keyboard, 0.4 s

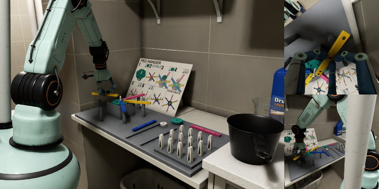R -209 358 1250, 4 99 15, 29 -16 94, 16, tips 0 -19 133, 11 9 131, -11 9 131. Base. Camera 479, -1 28 96, 100 2 0

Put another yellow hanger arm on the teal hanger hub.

> f10 s5 e2 x14
